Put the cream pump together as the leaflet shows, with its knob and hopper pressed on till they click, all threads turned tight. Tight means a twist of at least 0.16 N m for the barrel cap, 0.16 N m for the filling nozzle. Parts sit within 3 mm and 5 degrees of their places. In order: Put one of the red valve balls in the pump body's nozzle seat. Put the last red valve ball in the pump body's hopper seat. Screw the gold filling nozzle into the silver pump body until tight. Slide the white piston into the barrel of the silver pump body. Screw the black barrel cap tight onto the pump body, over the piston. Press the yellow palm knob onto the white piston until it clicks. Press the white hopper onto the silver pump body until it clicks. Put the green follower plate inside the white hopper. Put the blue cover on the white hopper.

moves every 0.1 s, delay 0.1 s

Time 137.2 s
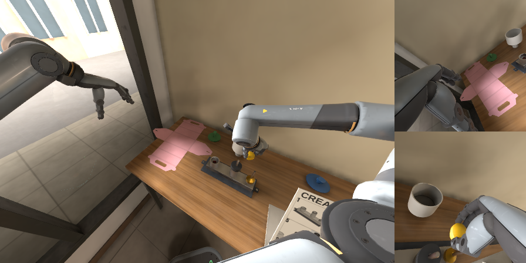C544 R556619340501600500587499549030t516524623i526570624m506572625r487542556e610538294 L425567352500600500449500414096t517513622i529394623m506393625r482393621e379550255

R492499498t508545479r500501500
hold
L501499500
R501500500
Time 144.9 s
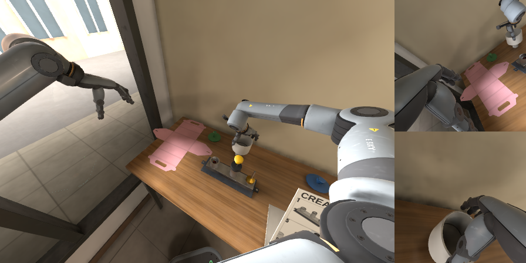C544 R562639379500600500587500549096t517482618i530613619m506614620r481614617e597552309 L425567352500600500449500414096t517513622i529394623m506393625r482393621e378551255

Rt500506502i500497501m500498501
Rt500512503i500494502m500496501
Rt500516504i500491503
Rt500489497i501505499m500503500
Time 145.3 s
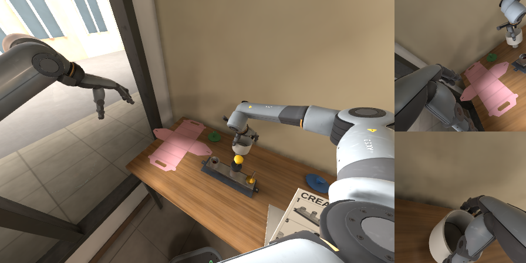C544 R563640379500600501587500549096t517491622i529608621m506611621r481614617e597552309 L425567352500600500449500414096t517513622i529394623m506393625r482393621e379551255

Rt500482494i501508498m500505499
Rt500481493i501508497m500505499
Rt500493497i500502499m500502499
Rt500499500
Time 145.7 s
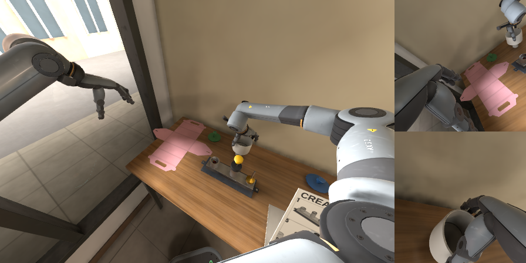C544 R563640379500600501587500549096t517480618i530613620m506614621r481614617e597552309 L425567352500600500449500414096t517513622i529394623m506393625r482393621e378551255

Rt500502501
Rm500499500
Rt500503501i499494503m500494503r500495503
Rt500508504i499489505m500489504r501490504
Rt500512506i499489505m500489504r501489504
Rt500511505i499490503m500490502r501490502
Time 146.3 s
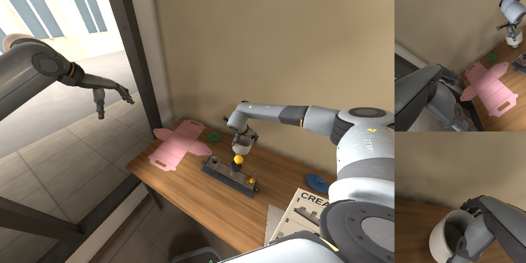C544 R563640379500600501587500549096t517482619i529608622m506609623r482610619e597552309 L425567352500600500449500414096t517513622i529394623m506393625r482393621e378551255

Rt500504501i500504498m500490500r501490501
Rt500509502i499492502m500497500r501494500
Rt501530506i499482504m500492501
R501501500t501535506i498478504m500491501r500496500 L500500500
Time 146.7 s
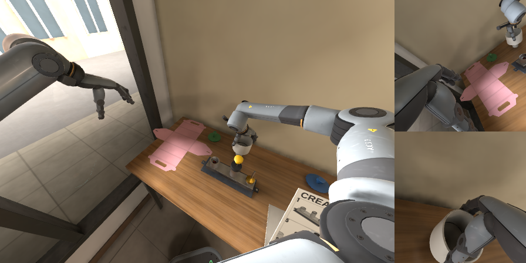C544 R563640379500600501587500549096t517483620i529605623m506603624r483598621e597552309 L425567352500600500449500414096t517513622i529394623m506393625r482393621e379551255

R499497499500499500500i499482503m500490501r500495501
R494489496500497500500i499481503m500489501r500494501
R485479491500494500500t501530503i499481503m500488501r500493501
R476472485500491499500t501531503i499481503r500494501
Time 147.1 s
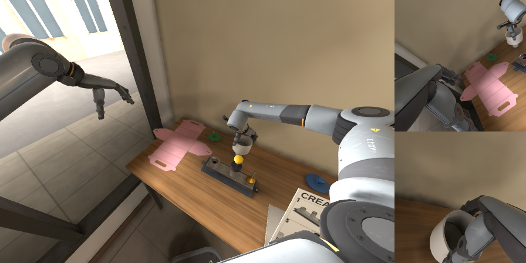C544 R561638378499600500586501551096t517490623i529601624m506603624r483597621e597551308 L425567352500600500449500414096t517513622i529394623m506393625r482393621e378551255

R468471481500487499500
R465471480500485500500t501533503i499480503m500488501
R464473479499484500500t501534503i499479503m500487501
R464475479499483500500t501535503i499478503 L500500500
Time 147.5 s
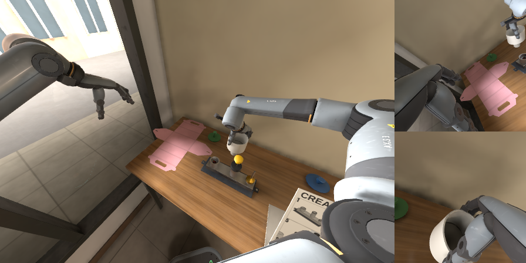C544 R549626371500600501575500566095t517490622i529601624m506603625r483597621e599545307 L425567352500600500449500414096t517513622i529394623m506393625r482393621e379551255

R463479478499484500500t501536503i499478503
R462482477499486500500t502538503i499477503m500486501
R467490480500489500500
R477502486500492500500t502540502i499476503 L500500500
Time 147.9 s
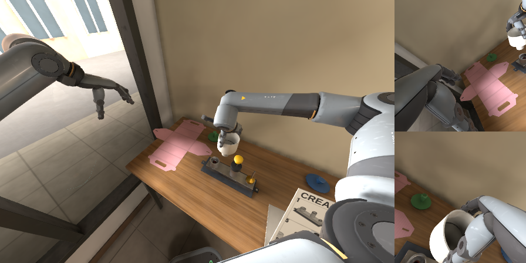C544 R533616361500600500558500582095t516490622i528600625m506603625r483597622e598542307 L425567352500600500449500414096t517513622i529394623m506393625r482393621e378551255

R487507492499495500500
R495504497t502542502i499476503m500485501r500493500
Rt503543501i498475502
Rt503544501i498474502m500484500
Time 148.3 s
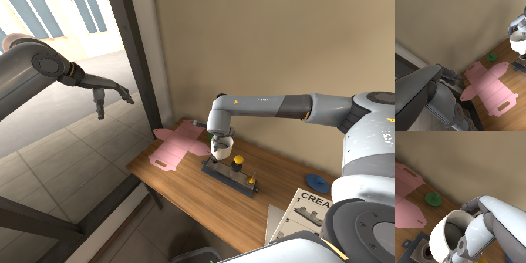C544 R526617356500600499551500586094t516491623i528600625m506603625r483597622e595543309 L425567352500600500449500414096t517513622i529394623m506393625r482393621e379551255

hold
R496501498t503546500i498474502m500483500r500492501
R488503494501500500500t503547500i498473502r500491501
R484505492t503548500i498473502r500491501
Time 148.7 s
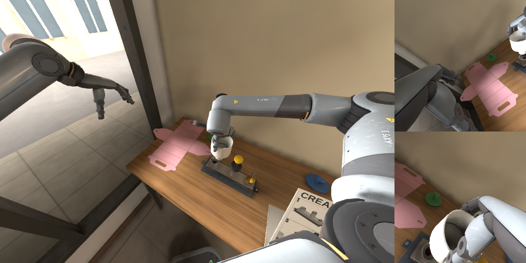C544 R525617356500600499551500586094t516491623i528599624m506603625r483597621e595543310 L425567352500600500449500414096t517513622i529394623m506393625r482393621e378551255

R487505494501500501500t503549500i498472502m500482500r500491501 L499500499
R493506496
R498508498
R501509500
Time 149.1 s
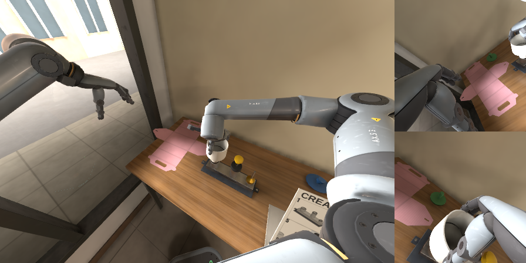C544 R520620353499600501551500586093t516491623i528599625m506603625r483597621e592545312 L425567352500600500449500414096t517513622i529394623m506393625r482393621e379551255

R501509500 L501500501
R501507500
R500503500i498472502r500492501 L500500500
Ri498473502r500492501
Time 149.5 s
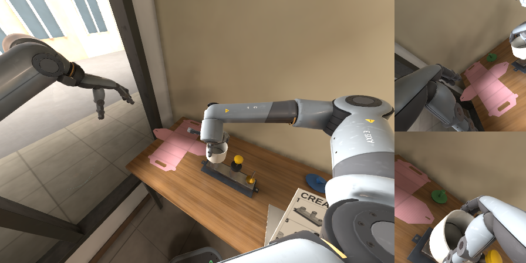C544 R520624353499600500551500586093t516491623i528599625m506603625r483597621e591547313 L425567352500600500449500414096t517513622i529394623m506393625r482393621e378551255

Ri499473502r500492501
Ri499473502r500492501
R500502500i499473502r500492501
R500505500i499473502r500492501
R500509500i499473502r500492501
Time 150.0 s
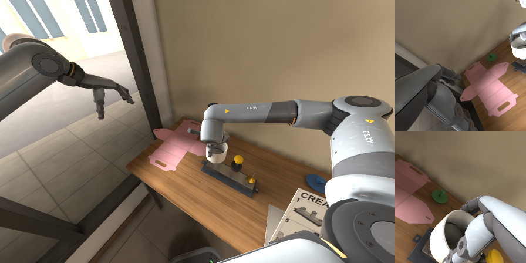C544 R520624353499600501551500586093t516491623i528599624m506603625r483597622e591547313 L425567352500600500449500414096t517513622i529394623m506393625r482393621e378551255

R501512500i499473502r500492501
R501516500500500499500i499473502r500492501
R501519500t502550499i498471502m500484500r500494500 L500501503
R501520500
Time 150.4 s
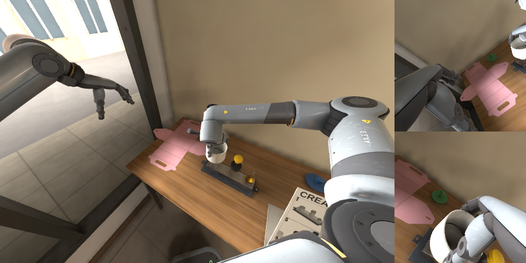C543 R520625355499600502551499586093t516492623i528599624m506603625r483597622e590548315 L425567353500600500449500414096t517513622i529394623m506393625r482393621e378551257

R501520500
hold
hold
R502513500
R502507500
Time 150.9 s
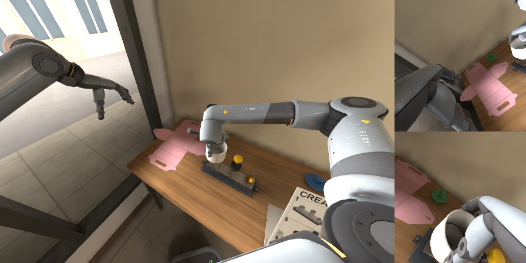C543 R520625355499600501552499586093t515492622i528599624m506603624r483598621e590548315 L425567353500600500449500414096t517513622i529394623m506393625r482393621e378551257

R501501500 L500501504
R501496500
R501496499
R501496499501499500500
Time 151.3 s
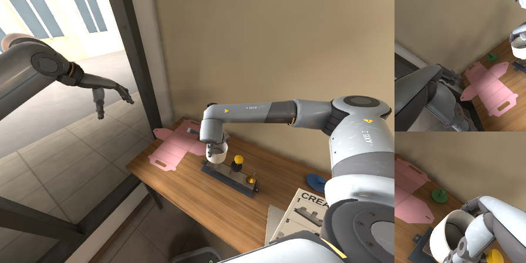C544 R520624353500600500552500586093t516492623i528599624m506603625r483598621e591547313 L425567352500600500449500414096t517513622i529394623m506393625r482393621e378551255

L501499499
hold
Rt501537502i498478503m500488501r500494501
Rt500512503i500493502m500496501r500498500
Rt500499500i500500501m500501500r500501500
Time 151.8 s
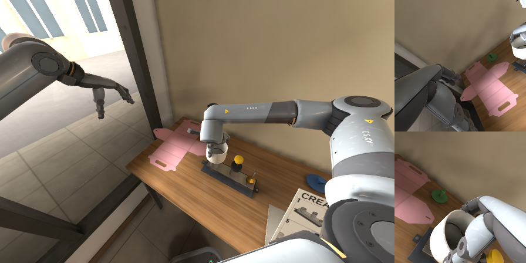C544 R520624353499600500551500586094t516491623i528600624m506603625r483598621e591547313 L425567352500600500449500414096t517513622i529394623m506393625r482393621e379551255

Ri500500501m500501500r500502500
Rt500501500i500500501m500502499r500502500
Rt499500500i500499500m500503500r500503500
Rt500496499i500502499m500506498r499507500
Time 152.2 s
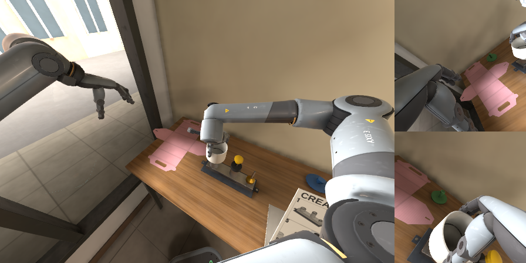C544 R520623353499600501551499586096t516488622i529604624m506605624r483600621e591547313 L425567352500600500449500414096t517513622i529394623m506393625r482393621e379551255

Rt500491496i501510495m500510495r499513497
Rt501491495i501513493m500507496 L500500499
Rt501495497i501513492m500503498 L499500498
Rt501501500i501505497m500499501
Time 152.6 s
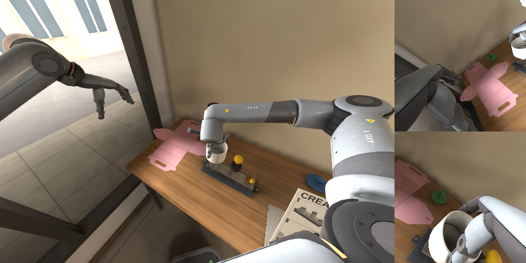C544 R520623353500600501551499586096t517479618i530611621m506614620r482612619e591547313 L425567352500600500449500414096t517513622i529394623m506393625r482393621e378551255

R499500500i500499499m500499501
Ri500497502
hold
R500499500
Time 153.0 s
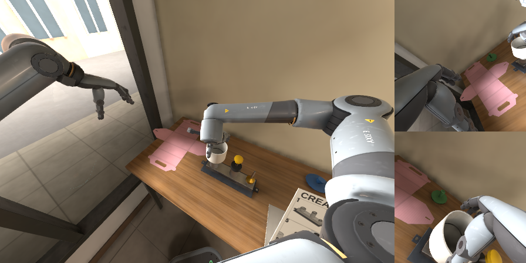C544 R520623353500600501551499586096t517481619i530613619m506613621r481613618e591547313 L425567352500600500449500414096t517513622i529394623m506393625r482393621e378551255

R500490500i500499500
R501481502
R501478514500499500500
R502480528500497500500
